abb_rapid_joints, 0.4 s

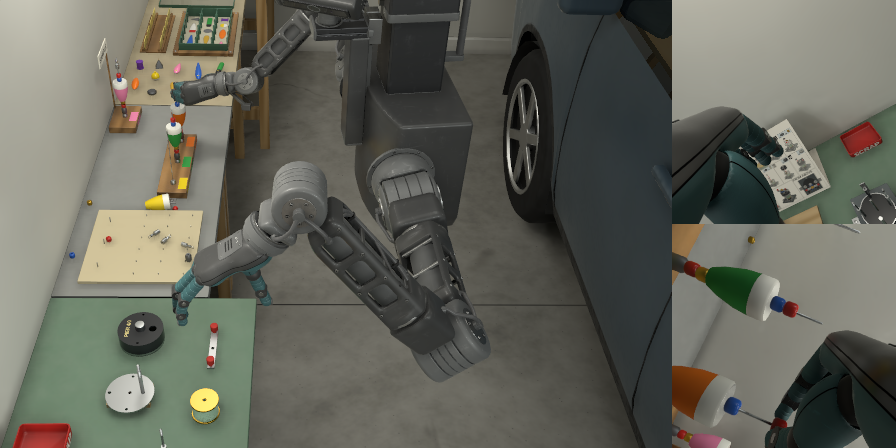R joints 27 102 -71 108 -54 -37 72, 477 -643 196, 59 -76 -28, 79 62 -1, 1, tips 16 35 125, 16 59 125, 6 44 66, -10 42 59. L joints -13 86 63 104 90 -104 10, 382 529 552, 0 0 -100, -100 0 0, 96, tips 15 12 123, 21 -106 124, 4 -106 125, -13 -107 122. Torso joints 451. Base. Camera 375 1339 1389, -14 -75 -65, -99 15 4
T_ROB_R: MoveAbsJ [27.2,102.0,-71.4,107.8,-53.5,-37.0,72.0], vmax, fine, tool0;
T_ROB_R: g_MoveTo 1.3;
T_ROB_R: Set_thumb [15.6,35.4,124.7];
T_ROB_R: Set_index [15.8,59.2,125.4];
T_ROB_R: Set_middle [6.4,44.2,65.9];
T_ROB_R: Set_ring [-9.9,42.1,58.6];
T_ROB_L: MoveAbsJ [-12.7,85.8,63.0,103.6,90.5,-103.5,10.1], vmax, fine, tool0;
T_ROB_L: g_MoveTo 96.0;
T_ROB_L: Set_thumb [15.0,12.0,123.1];
T_ROB_L: Set_index [21.1,-105.6,124.2];
T_ROB_L: Set_middle [4.0,-106.2,125.3];
T_ROB_L: Set_ring [-12.6,-106.9,121.5];
Set_torso [451.3];
Set_base [0.0,0.0,0.0];

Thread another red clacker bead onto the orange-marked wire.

T_ROB_R: MoveAbsJ [26.1,98.4,-72.7,104.7,-56.2,-38.9,73.5], vmax, fine, tool0;
T_ROB_R: g_MoveTo 0.0;
T_ROB_R: Set_thumb [16.3,41.3,123.1];
T_ROB_R: Set_index [16.2,54.1,124.2];
T_ROB_R: Set_middle [6.3,44.2,66.1];
T_ROB_R: Set_ring [-9.9,42.0,58.6];
